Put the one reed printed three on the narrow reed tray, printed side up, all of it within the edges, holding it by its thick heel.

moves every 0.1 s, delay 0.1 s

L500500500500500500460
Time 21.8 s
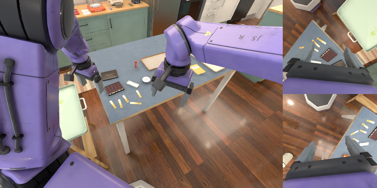C550 R527591318500600500411500545094e577522252 L444614353500600500411500545094e470511289

L507504501500503500460
L517510502500507500460
L532518504500514500471
L545524506500521500500
L555528507500528500500
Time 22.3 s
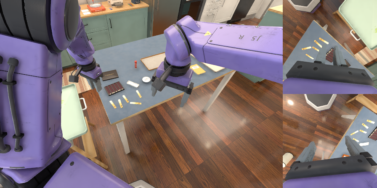C550 R527591318500600500411500545094e577522252 L450618354500600500415500552025e471512290

L559530508500532500500
L561530507500535500500e516514514
L561531507500537499500e517516515
L561531507500538499500e517518516
L560532508500539499500
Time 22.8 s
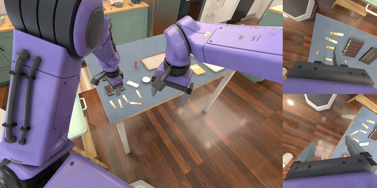C550 R527591318500600500411500545094e576522252 L473629357499600500446500584025e477517295

L558534508500540499500
L556536507501540499500
L550538506501536499500
L542537505501530499500
L530533504500521500500
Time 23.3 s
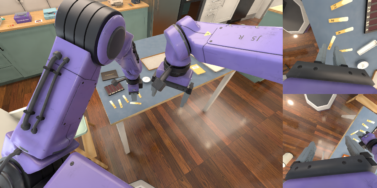C550 R527591318500600500411500545094e576522252 L496645360500600500498500600025e484528304

L518528502500512500500
L509519501
L504511500
hold
hold
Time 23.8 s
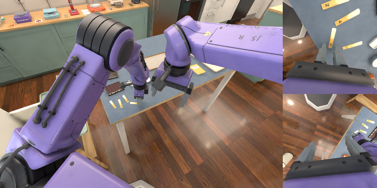C550 R527591318500600500411500545094e577522252 L501652360500600500509500600025e486533308

L500500500
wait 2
L500503500
L500509501500501500500
L500513501
L500514501
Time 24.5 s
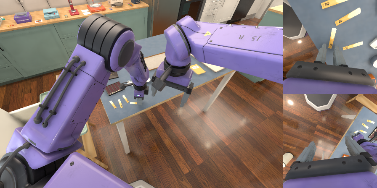C550 R527591318500600500411500545094e576522252 L501654361500600500510500600025e486535309

L500511501
L500508500
L500505500
hold
hold
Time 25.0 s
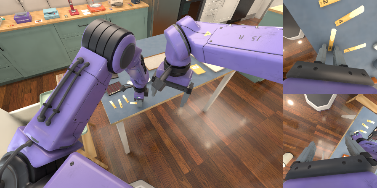C550 R527591318500600500411500545094e576522252 L501657361500600500510500600025e486537310

hold
L500502500500500500483
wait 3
L500500500500500500497
L499493501500501500500
L499485504500502500497e498492495
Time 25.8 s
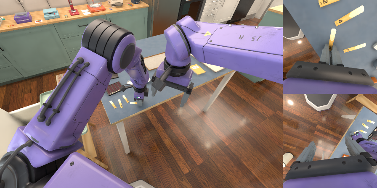C550 R527591318500600500411500545094e576522252 L501657361500600500510500600010e486537310

L497475514500506499497e492490498
L495470526500510498497e486493504
L493471543499516497497e477502516
L490477557499520496497e472515527
L488488567498522496497e470531536
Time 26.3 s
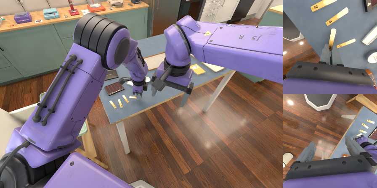C550 R527591318500600500411500545094e576522252 L500649367502600500519500598010e482534311

L487499570498522496497e472545537
L487510562499519496500
L489517551500515497500
L492521534
L495521521
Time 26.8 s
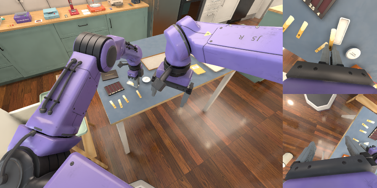C550 R527591318500600500411500545094e577522252 L495649393506600496546501589010e471554326

L498517510
L500512505
hold
hold
L500501500
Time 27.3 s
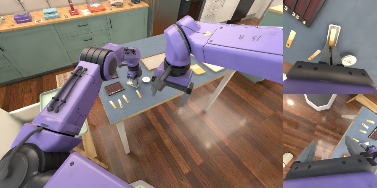C550 R527591318500600500411500545094e576522252 L494654397507600496548500588010e471560328

hold
hold
hold
L500500500500500500519
hold
hold
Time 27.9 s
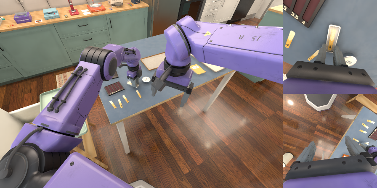C550 R527591318500600500411500545094e576522252 L494655397507600496548500588029e471560328

hold
L500498500
L500492500
L500483499
L499469496
L498455492
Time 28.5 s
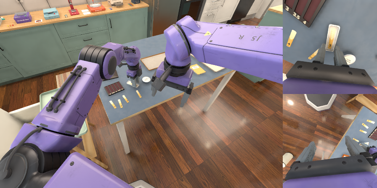C550 R527591318500600500411500545094e576522252 L494652397507600496548500588029e471559327

L496443484
L494439478
L492445473
L492457474
L494474481
